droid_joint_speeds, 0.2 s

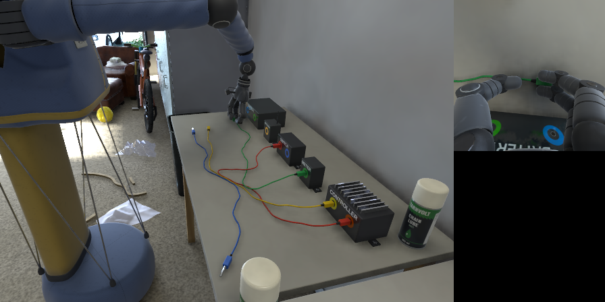R joints 96 -5 -117 75 -70 22 66, 729 191 10, -20 -5 -98, -24 97 -1, 26, tips 0 -25 159, 15 24 160, -15 23 160. Torso joints 733. Base. Camera 583 -1172 571, 7 88 -47, 100 -7 1

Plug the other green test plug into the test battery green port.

[-0.01, 0.07, 0.07, 0.22, 0.00, -0.11, 0.15, 0.83, 0.000, 0.000, 0.000, 0.000, 0.000, 0.000, 0.000, 0.000, 0.000, 0.000, 0.000, 0.000, 0.00]
